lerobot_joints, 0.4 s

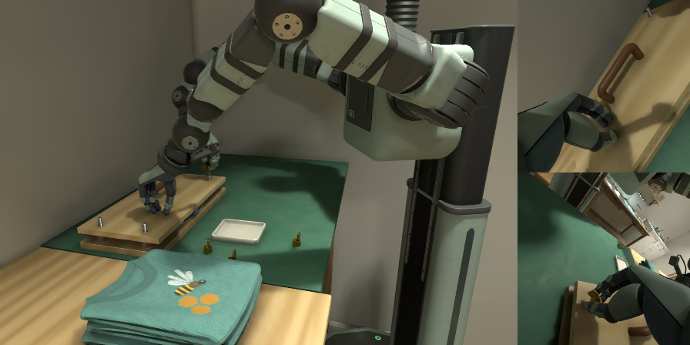R joints 116 37 45 87 44 -56 -151, 460 -196 81, 0 0 -100, -51 86 0, 8, tips 13 26 105, 21 46 106, 4 48 105, -8 37 46. L joints 118 10 37 94 18 5 -36, 566 29 59, 1 -1 -100, -85 53 -1, 14, tips 12 -26 105, 20 -52 105, 5 -52 105, -8 -34 55. Torso joints 682. Base. Camera 450 785 378, -12 -94 -31, -99 13 -1
{"right_j1.pos": 116.0, "right_j2.pos": 36.6, "right_j3.pos": 45.4, "right_j4.pos": 86.9, "right_j5.pos": 44.3, "right_j6.pos": -56.3, "right_j7.pos": -150.7, "right_grip.pos": 10, "right_thumb_x.pos": 13.4, "right_thumb_y.pos": 26.0, "right_thumb_z.pos": 105.0, "right_index_x.pos": 20.6, "right_index_y.pos": 45.6, "right_index_z.pos": 105.6, "right_middle_x.pos": 4.4, "right_middle_y.pos": 47.9, "right_middle_z.pos": 105.1, "right_ring_x.pos": -8.4, "right_ring_y.pos": 36.6, "right_ring_z.pos": 46.3, "left_j1.pos": 118.5, "left_j2.pos": 10.3, "left_j3.pos": 37.2, "left_j4.pos": 94.3, "left_j5.pos": 17.8, "left_j6.pos": 5.4, "left_j7.pos": -36.3, "left_grip.pos": 17, "left_thumb_x.pos": 12.4, "left_thumb_y.pos": -25.9, "left_thumb_z.pos": 104.6, "left_index_x.pos": 19.9, "left_index_y.pos": -52.4, "left_index_z.pos": 105.1, "left_middle_x.pos": 5.0, "left_middle_y.pos": -52.4, "left_middle_z.pos": 104.9, "left_ring_x.pos": -8.5, "left_ring_y.pos": -33.7, "left_ring_z.pos": 55.2, "t1.pos": 681.8, "forward.pos": 0.0, "left.pos": 0.0, "turn_left.pos": 0.0}

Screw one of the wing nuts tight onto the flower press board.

{"right_j1.pos": 114.8, "right_j2.pos": 36.2, "right_j3.pos": 45.1, "right_j4.pos": 86.3, "right_j5.pos": 43.4, "right_j6.pos": -55.8, "right_j7.pos": -150.8, "right_grip.pos": 0, "right_thumb_x.pos": 12.4, "right_thumb_y.pos": 37.0, "right_thumb_z.pos": 101.0, "right_index_x.pos": 18.9, "right_index_y.pos": 40.9, "right_index_z.pos": 104.3, "right_middle_x.pos": 4.3, "right_middle_y.pos": 40.4, "right_middle_z.pos": 101.5, "right_ring_x.pos": -8.4, "right_ring_y.pos": 36.6, "right_ring_z.pos": 46.2, "left_j1.pos": 117.3, "left_j2.pos": 10.3, "left_j3.pos": 36.6, "left_j4.pos": 94.4, "left_j5.pos": 17.4, "left_j6.pos": 6.3, "left_j7.pos": -36.8, "left_grip.pos": 29, "left_thumb_x.pos": 12.2, "left_thumb_y.pos": -15.6, "left_thumb_z.pos": 106.3, "left_index_x.pos": 19.9, "left_index_y.pos": -52.4, "left_index_z.pos": 105.1, "left_middle_x.pos": 5.0, "left_middle_y.pos": -52.2, "left_middle_z.pos": 104.8, "left_ring_x.pos": -8.5, "left_ring_y.pos": -33.7, "left_ring_z.pos": 55.6, "t1.pos": 681.1, "forward.pos": 0.0, "left.pos": 0.0, "turn_left.pos": 0.0}
